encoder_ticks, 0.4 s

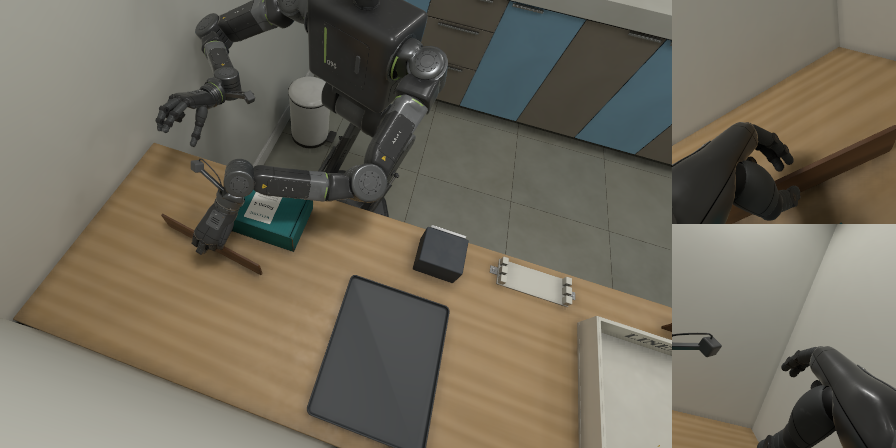R joints 40 53 -54 127 -31 -51 95, 532 -165 1080, 85 26 -46, 49 -6 87, 88, tips 15 -5 124, 24 98 125, 7 98 125, -10 40 66, -21 39 60. L joints 65 11 -58 69 29 -72 67, 651 26 923, 7 -24 -97, -97 -24 -1, 26, tips 15 -26 124, 24 -68 125, 6 -67 125, -10 -40 66, -22 -39 58. Torso joints 311. Base. Camera 789 509 1772, -41 -27 -87, -64 77 7
2508,2656,1436,3489,1696,1470,3127,88,15,-5,124,24,98,125,7,98,125,-10,40,66,-21,39,60,2787,2172,1387,2830,2373,1226,2806,26,15,-26,124,24,-68,125,6,-67,125,-10,-40,66,-22,-39,58,311,0,0,2048

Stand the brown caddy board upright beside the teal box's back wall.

2508,2656,1436,3489,1695,1471,3127,89,15,-6,124,23,99,125,7,98,125,-10,40,65,-21,40,60,2837,2182,1412,2872,2408,1150,2792,26,15,-26,124,24,-68,125,6,-67,125,-10,-40,65,-22,-39,60,311,0,0,2048
